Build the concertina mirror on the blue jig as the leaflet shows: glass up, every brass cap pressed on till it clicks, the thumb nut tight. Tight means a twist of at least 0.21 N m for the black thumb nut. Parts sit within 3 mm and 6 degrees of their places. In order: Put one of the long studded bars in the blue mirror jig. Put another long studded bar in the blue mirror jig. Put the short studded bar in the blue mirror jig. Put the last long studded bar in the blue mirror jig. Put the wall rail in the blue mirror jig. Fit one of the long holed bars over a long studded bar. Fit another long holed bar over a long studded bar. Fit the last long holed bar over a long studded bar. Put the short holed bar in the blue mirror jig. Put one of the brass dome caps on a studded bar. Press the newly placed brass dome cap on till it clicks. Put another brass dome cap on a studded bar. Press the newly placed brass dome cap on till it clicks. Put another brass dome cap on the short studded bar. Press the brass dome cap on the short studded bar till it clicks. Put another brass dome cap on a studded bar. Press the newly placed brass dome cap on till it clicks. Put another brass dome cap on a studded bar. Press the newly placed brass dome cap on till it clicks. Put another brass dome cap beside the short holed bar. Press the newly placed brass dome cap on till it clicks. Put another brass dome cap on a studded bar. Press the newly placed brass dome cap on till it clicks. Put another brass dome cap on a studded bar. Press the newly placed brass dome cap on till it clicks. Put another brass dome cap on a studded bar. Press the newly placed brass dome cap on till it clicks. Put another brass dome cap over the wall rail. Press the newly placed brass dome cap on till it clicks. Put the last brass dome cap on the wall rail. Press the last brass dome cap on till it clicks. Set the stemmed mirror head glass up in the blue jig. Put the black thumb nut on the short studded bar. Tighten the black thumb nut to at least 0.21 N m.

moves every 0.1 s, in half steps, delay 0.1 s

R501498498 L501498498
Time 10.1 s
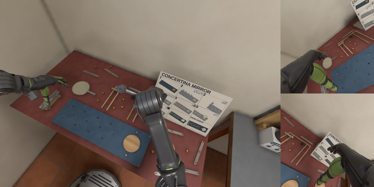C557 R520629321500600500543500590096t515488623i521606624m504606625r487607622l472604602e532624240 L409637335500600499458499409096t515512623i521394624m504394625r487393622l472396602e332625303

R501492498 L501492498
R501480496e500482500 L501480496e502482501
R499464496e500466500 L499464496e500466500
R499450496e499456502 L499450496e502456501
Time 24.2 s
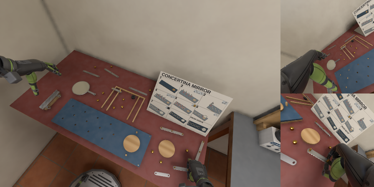C557 R576696260500600500516500599006t517529606i519557608m506544566r490541559l479540554e548627168 L410615335499600499458499409096t515512623i521394624m504394625r487393622l472396602e332603303

R424468535500464500500
R416486537499462502500
R413494538499462502500
R416496537500462500500
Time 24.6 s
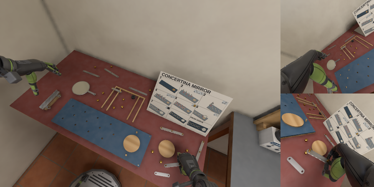C557 R561689267500600500490500599006t517529606i519557608m506544566r490541559l479540554e549629171 L410615335499600499458499409096t515512623i521394624m504394625r487393622l472396602e332603303

R416496537500464500500
R414496536502464501500
R416496537502462501500e503522552
R416496537500462500500
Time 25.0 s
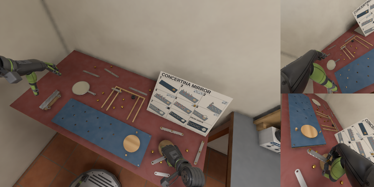C557 R543689275500600500463500593006t517529606i519557608m506544566r490541559l479540554e550634179 L410615335499600499458499409096t515512623i521394624m504394625r487393622l472396602e332603303

R416498537500464500500
R414498536499464502500
R414496536499462502500
R416496537502462501500
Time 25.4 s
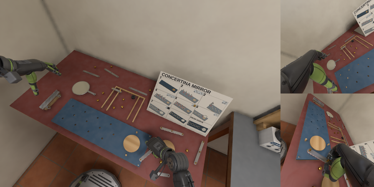C557 R525689283500600500439500579006t517529606i519557608m506544566r490541559l479540554e549640192 L410615335499600499458499409096t515512623i521394624m504394625r487393622l472396602e332603303

R416498537502464501500
R416498537500464500500
R416496537500462500500e476516583
R416496537500462500500e472510583
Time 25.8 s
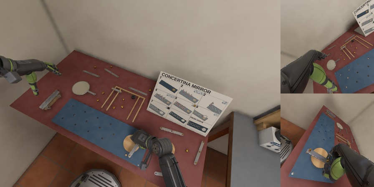C557 R506689291499600500419500559006t517529606i519557608m506544566r490541559l479540554e546645208 L410615335499600499458499409096t515512623i521394624m504394625r487393622l472396602e332603303

R416496537502464501500e465512583
R416498535502464501500e461508582
R416498535502464501500
R418496535500462500500
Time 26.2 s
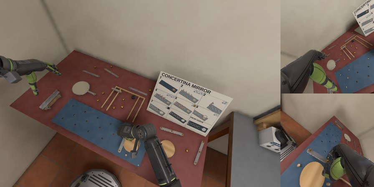C557 R488689300499600500406499535006t517529606i519557608m506544566r490541559l479540554e539648225 L410615335499600499458499409096t515512623i521394624m504394625r487393622l472396602e332603303

R416496535500462500500
R416496537502464501500
R418498535502464501500
R418500535502464501500
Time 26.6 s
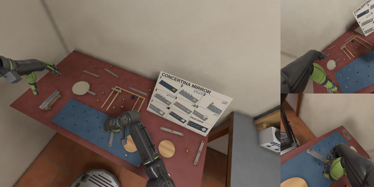C557 R470689308499600499400499507006t517529606i519557608m506544566r490541559l479540554e526648243 L409615335500600499458499409096t515512623i521394624m504394625r487393622l472396602e332603303

R419510534500464500500
R426522532500464500500
R446536522502468501500
R466546512503474499500
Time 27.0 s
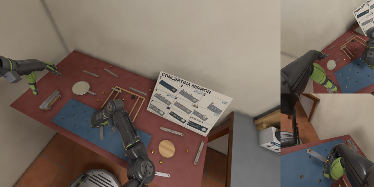C557 R453692316499600499402499480006t517529606i519557608m506544566r490541559l479540554e507647257 L409615335500600499458499409096t515512623i521394624m504394625r487393622l472396602e332603303

R486546504503482499500e456502517
R496538499502490501500e475500511
R501520496e489500507
Re494500504
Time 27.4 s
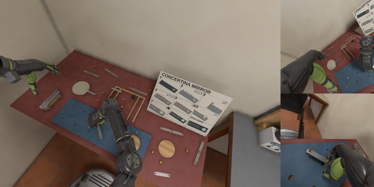C557 R448701318499600500406499466006t517529606i519557608m506544566r490541559l479540554e497648261 L409615335500600499458499409096t515512623i521394624m504394625r487393622l472396602e333602303

R501496498
R501496498500500500500
hold
hold
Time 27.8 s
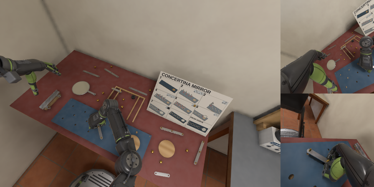C557 R448702318499600500406499465006t517529606i519557608m506544566r490541559l479540554e497648261 L409615335500600499458499409096t515512623i521394624m504394625r487393622l472396602e332602303

hold
hold
R504496495
hold
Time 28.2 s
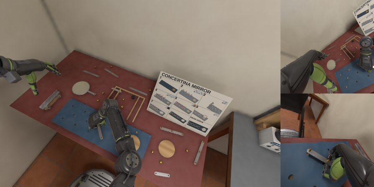C557 R448702318499600499406499465006t517529606i519557608m506544566r490541559l479540554e497648261 L409615335500600499458499409096t515512623i521394624m504394625r487393622l472396602e332603303

R504498495
R501498496
hold
hold
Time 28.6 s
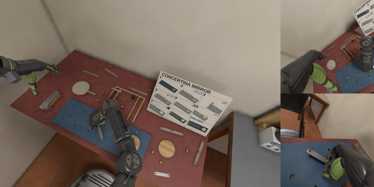C557 R448702317499600499406499465006t517529606i519557608m506544566r490541559l479540554e497648261 L409615335500600499458499409096t515512623i521394624m504394625r487393622l472396602e332603303

R501500498498500499500
R500504500494500498500e482488509
R498508499492502497500e479484512
R499510502493502496500
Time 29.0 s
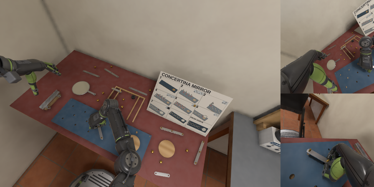C557 R448703318500600497406499465006t517529606i519557608m506544566r490541559l479540554e496647262 L409615335500600499458499409096t515512623i521394624m504394625r487393622l472396602e332603303

R499508502494502498500
R501506498494502498500
hold
R501498496
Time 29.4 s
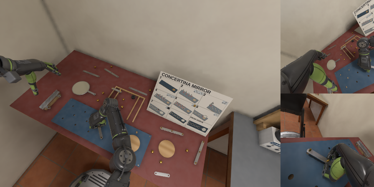C557 R448705318502600492406499467006t517529606i519557608m506544566r490541559l479540554e491645264 L409615335500600499458499409096t515512623i521394624m504394625r487393622l472396602e332603303

hold
hold
R501500498
R501504498
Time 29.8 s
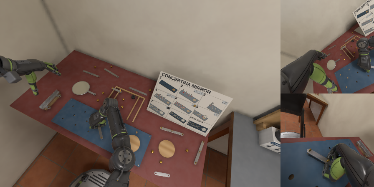C557 R448706318502600492406499467006t517529606i519557608m506544566r490541559l479540554e491645264 L409615335500600499458499409096t515512623i521394624m504394625r487393622l472396602e333603303

R501506496
R501504496
R501502496
R499502496l500500499
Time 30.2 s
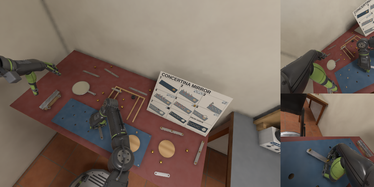C557 R448707318502600492406499467006t517529606i519557608m506544566r490541559l479540554e490646264 L409615335500600499458499409096t515512623i521394624m504394625r487393622l472396602e332603303

Rt500501500i500499500l500500499
Rt500499500i500501500l500500501
Rt500496500i500504500l500500501
Rt500495500
hold
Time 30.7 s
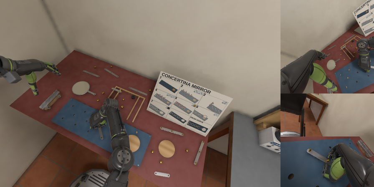C557 R448707318502600492406499467007t517529606i519558607m506544566r490541559l478540554e489646264 L409615335500600499458499409096t515512623i521394624m504394625r487393622l472396602e332603303

Rt499497501i499502501
Ri499502501
R503500497
hold
Ri500502501
Rt500498502
hold
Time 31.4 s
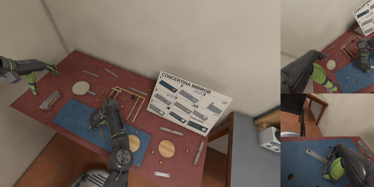C557 R448707318502600492406499467012t516525606i518561608m506544566r490541559l478540554e489646264 L409615335500600499458499409096t515512623i521394624m504394625r487393622l472396602e333603303

R501498496
R503484497i499501500
R503466497i499500500e514478503
R501444496t500502499i499503499m500500503r500500502l501500501e521464505
R502434494t501505499i500503500m500499505r500501503l501499503
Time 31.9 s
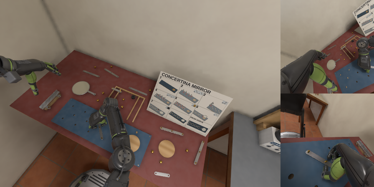C557 R448704318502600492406499467015t516524608i518562608m506544566r490541559l478540554e491644264 L409615335500600499458499409096t515512623i521394624m504394625r487393622l472396602e333603303

R502434494m500500506r500500504
R499442496m500500505r500501503l501499503
R501452496m500500503r500500502e507470504
R501464496r500500502l500500502e504468506
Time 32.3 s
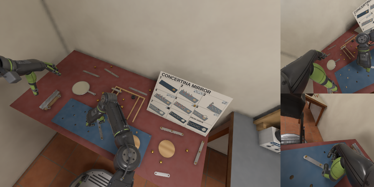C557 R448691318502600492406499467011t517528607i518565608m506544572r490541563l478539557e496638265 L409615335500600499458499409096t515512623i521394624m504394625r487393622l472396602e332603303

R501478496
Rl500500501
R501498496r500499501
hold
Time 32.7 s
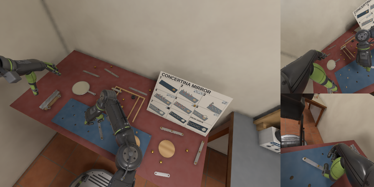C557 R448686318502600492405499467011t517529607i518565608m506544574r490541565l478539559e497633265 L409615335500600499458499409096t515512623i521394624m504394625r487393622l472396602e332603303

hold
B505500500
B513500500
B522500500
B531500500
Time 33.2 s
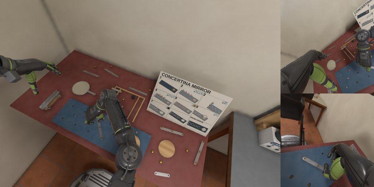C557 R449686319502600493406499467011t517529607i518565608m506544574r490540566l478539560e498633267 L410614336500600500458500409096t515512623i521394624m504394625r487393622l472396602e333603305

B539500501
B545500501
B549500501
B553501500
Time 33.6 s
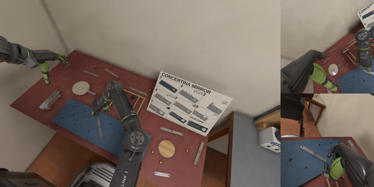C557 R455686335502600492406499467011t517529607i518565608m506544574r490540566l478539560e504633282 L417615352500600499458499409096t515512623i521394624m504394625r487393622l472396602e340603319

B554501500
B553500501
B550500501
B547500501
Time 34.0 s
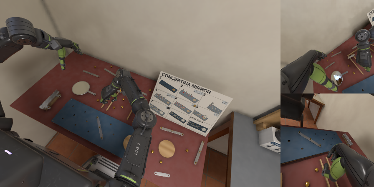C557 R465686356502600492406499467011t517529607i518565608m506544574r490540566l478539560e514633303 L426615373500600499458499409096t515512623i521394624m504394625r487393622l472396602e349603340

B541500500
B534500500
B526500500
B518500501
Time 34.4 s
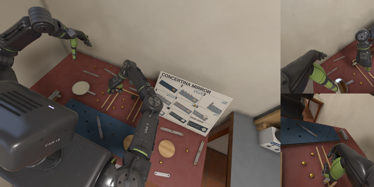C557 R472686372502600492406499467011t517529607i518565608m506544574r490540566l478539560e522633319 L434615389499600499458499409096t515512623i521394624m504394625r487393622l472396602e356602356

hold
hold
hold
hold
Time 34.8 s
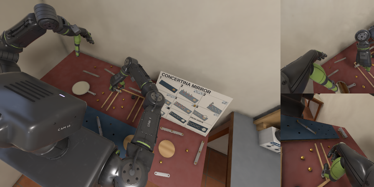C557 R474686376502600492406499467011t517529607i518565608m506544574r490540566l478539560e524633323 L435615393500600499458499409096t515512623i521394624m504394625r487393622l472396602e358602360

hold
hold
hold
hold
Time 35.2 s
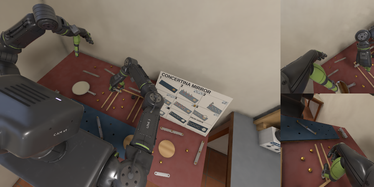C557 R474686376502600492406499467011t517529607i518565608m506544574r490540566l478539560e523633323 L435615393500600499459499409096t515512623i521394624m504394625r487393622l472396602e358603360

hold
hold
R518498483500502500500t500497500i500502500
R540500469500506500500
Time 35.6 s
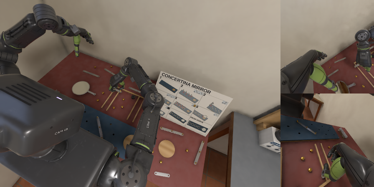C557 R474686376502600492406499467011t517529607i518565608m506544574r490540566l478539560e523633323 L435615393500600499458499409096t515512623i521394624m504394625r487393622l472396602e358602360

R562500456502512501500t500498500
R574498445502514501500
R583498437502516501500e599504434
R584500434502516501500e593502426
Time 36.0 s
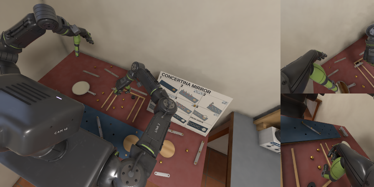C557 R485686368502600493404500474014t517526606i518567608m506544574r490540566l478539560e540636315 L435615393500600499458499409096t515512623i521394624m504394625r487393622l472396602e358602360

R587500432499518502500e587498418
R588500433499518502500
R590500434500518500500
R588500433500518500500
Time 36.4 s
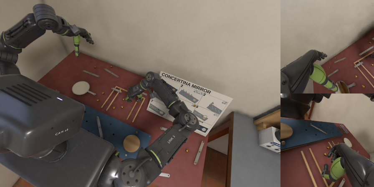C557 R504687354500600494401499487014t517527606i518567608m506544574r490540566l478539560e560635297 L435615393500600499458499409096t515512623i521394624m504394625r487393622l472396602e358603360

R588500433500516500500
R588500435502516501500e544486409
R588500435502518501500
R588500435500518500500
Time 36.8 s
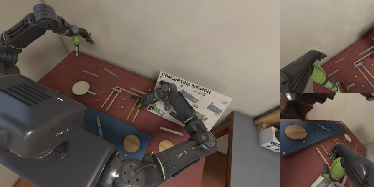C557 R523687340499600496400499499014t517527606i518567608m506544574r490540566l478539560e572634277 L435615393500600499458499409096t515512623i521394624m504394625r487393622l472396602e358603360

R588500435500518500500
R586500434500518500500
R586500434501518498500
R588500435501516498500
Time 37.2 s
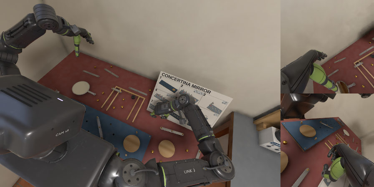C557 R542687327498600497401499513014t517527606i518567608m506544574r490540566l478539560e577632256 L435615393500600499458499409096t515512623i521394624m504394625r487393622l472396602e358603360

R588500435500516500500
R588500435500518500500
R586500434501518498500
R586500434501518498500
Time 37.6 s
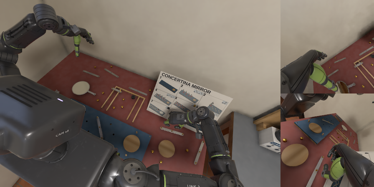C557 R562688313498600497403499526014t517527606i518567608m506544574r490540566l478539560e577628239 L435615393500600499458499409096t515512623i521394624m504394625r487393622l472396602e358603360

R586500434501518498500
R588500435501518498500
R585500436501516498500
R585504436501516498500
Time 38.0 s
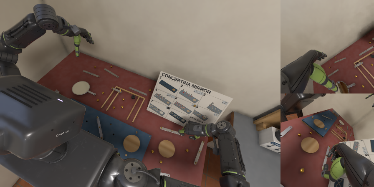C557 R581688299499600499408500539014t517527606i518567608m506544574r490540566l478539560e575625228 L435615393500600499458499409096t515512623i521394624m504394625r487393622l472396602e358603360

R583514437501518498500
R575528441501518498500
R555546457501514498500
R531558477501510498500
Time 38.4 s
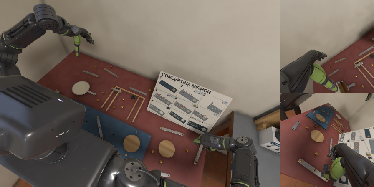C557 R599692286499600500414500551014t517527606i518567608m506544574r490540566l478539560e575624225 L435615393500600499458499409096t515512623i521394624m504394625r487393622l472396602e358603360

R512554489501508498500
R501542496e506506515
R496522499
hold
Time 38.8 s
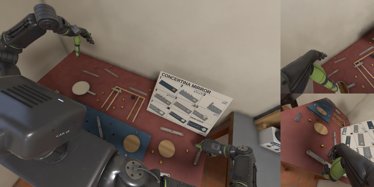C557 R604703283500600500417500555014t517527606i518567608m506544574r490540566l478539560e575626228 L436615393499600499458499409096t515512623i521394624m504394625r487393622l472396602e358603360

hold
hold
R498498499
hold
R496504501
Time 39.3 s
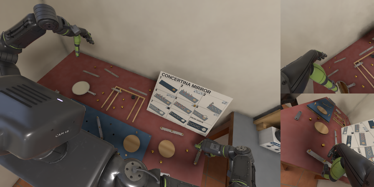C557 R604704283500600500417500555014t517527606i518567608m506544574r490540566l478539560e575626228 L435615393499600499459499409096t515512623i521394624m504394625r487393622l472396602e358603360

R493516502499502502500
R493526502
R496526501
R498520499
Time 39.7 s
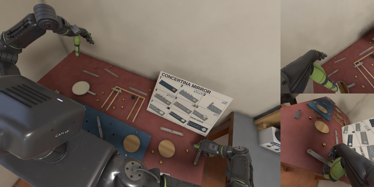C557 R603708283499600500417499556014t517527606i518567608m506544574r490540566l478539560e576628230 L435615393499600499458499409096t515512623i521394624m504394625r487393622l472396602e358603360

R497514501
R497508501
R498504499i499501500
Rt500505500i500495500
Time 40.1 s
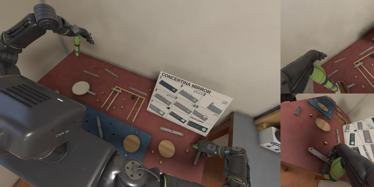C557 R603711283499600500417499556014t517527606i518567607m506544574r490540566l478539560e576629231 L435615393499600499458499409096t515512623i521394624m504394625r487393622l472396602e358603360

R499502497
R499500497
Ri500496501
Ri500496501
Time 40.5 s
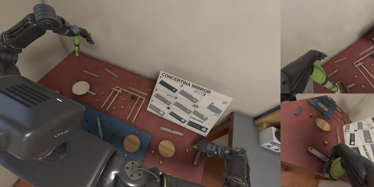C557 R603711283499600500417499556008t517530606i518563607m506544574r490540566l478539560e576629231 L435615393499600499458499409096t515512623i521394624m504394625r487393622l472396602e358603360

R496498499t500498500i500496500
Rt500497500i501495500
Rt500501499i500499499
Rt500504499i500498499m500500498r500500498l501501498
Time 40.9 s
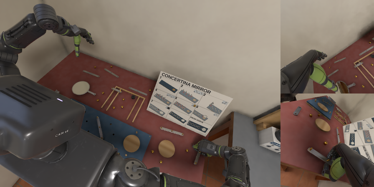C557 R603711284499600500417499556007t517529606i518558608m506544574r490540566l478539560e576629231 L435615393499600499459499409096t515512623i521394624m504394625r487393622l472396602e358603360

R499500496m500500497r500500497
Rm500500497l501500497
Rm500500497r500500497l500500498
Rm500500497r500500497l500500498
Rm500500497l500500498
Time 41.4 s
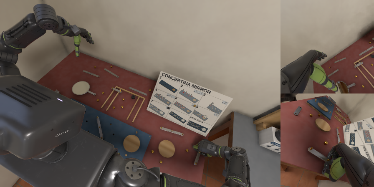C557 R603711283499600500417499556004t517532606i518559607m507544571r490540563l479539557e576629231 L435615393499600499458499409096t515512623i521394624m504394625r487393622l472396602e358603360

hold
R498494499m500500498r500501498l500501498
R498488499
R498472499i501496498
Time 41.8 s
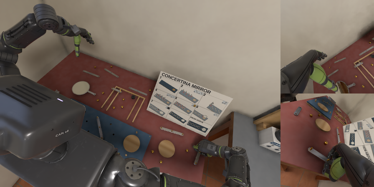C557 R603711283499600500417499556004t517532606i518560608m507544567r490541560l478540554e576629231 L435615393499600499458499409096t515512623i521394624m504394625r487393622l472396602e358603360

R498454499
R491434501501498498500
R482418502500496500500
R461418510500492500500
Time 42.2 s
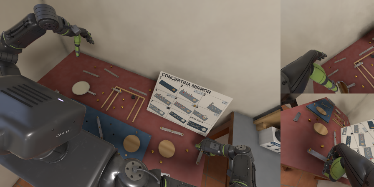C557 R602701283500600500417500555004t517532606i518559608m507544567r490541559l478541554e575626227 L436615393499600499458499409096t515512623i521394624m504394625r487393622l472396602e358603360

R433434517500488500500
R410456522500486500500
R396478526499484502500
R392492526499484502500
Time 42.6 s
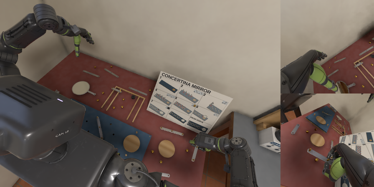C557 R587689287500600500412500548004t517532606i519559608m507544567r490541559l478541554e573620220 L435615393499600499458499409096t515512623i521394624m504394625r487393622l472396602e358603360

R392498526500486500500
R392498526500486500500
R392498526501484503500
R392498526501484503500
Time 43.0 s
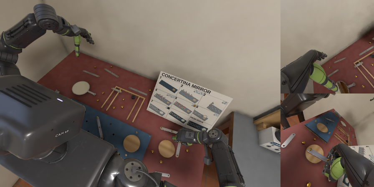C557 R564689293500600499407501537004t517532606i519559608m507544567r490541559l478541554e572620219 L435615393499600499459499409096t515512623i521394624m504394625r487393622l472396602e358603360

R392496526500484500500
R391496528500484500500
R392498526502484501500
R392498526501484503500e516522552
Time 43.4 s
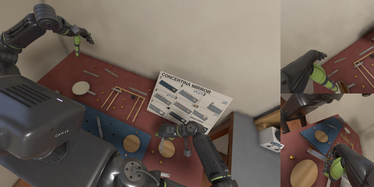C557 R541689299500600499403501526004t517532606i519559608m507544567r490541559l478541554e574623224 L435615393499600499459499409096t515512623i521394624m504394625r487393622l472396602e358603360

R392496526501486503500
R394496527500486500500
R392498524500484500500
R392498524500484500500
